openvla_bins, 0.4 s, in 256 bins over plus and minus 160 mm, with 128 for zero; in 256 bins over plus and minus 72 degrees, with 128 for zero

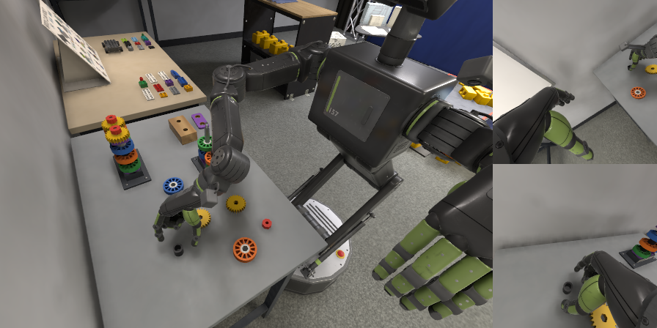R -159 173 535, -11 93 36, -99 -13 4, 42, tips 15 8 124, 15 86 126, 6 44 74, -10 40 66, -22 39 59. L 203 104 278, -7 70 71, 84 -34 41, 96, tips 15 12 123, 21 -106 124, 4 -106 125, -13 -107 122, -28 -104 102. Base. Camera 565, 7 -70 -71

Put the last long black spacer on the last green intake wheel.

126 147 141 128 128 129 66 128 131 127 128 124 127 128 128 126 128 128 126 128 128 128 128 128 128 128 128 128 255 128 128 128 128 128 128 128 128 128 128 128 128 128 128 128 128 128 128
